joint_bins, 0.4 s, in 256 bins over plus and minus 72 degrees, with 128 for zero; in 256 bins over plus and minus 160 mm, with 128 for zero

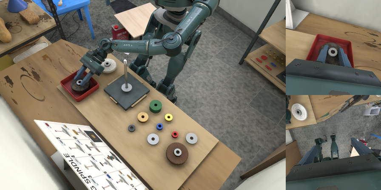R joints 122 51 -95 115 -64 99 -114, 368 -194 261, 0 0 -100, 0 -100 0, 110. L joints 73 6 -90 65 16 -57 -100, 690 -19 59, 86 -6 -50, -7 -100 0, 35. Torso joints 390. Base. Camera 975 597 857, -44 -35 -83, -66 75 3

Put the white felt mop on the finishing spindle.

128 128 128 128 128 128 128 255 130 132 129 139 129 121 128 121 128 128 128 128
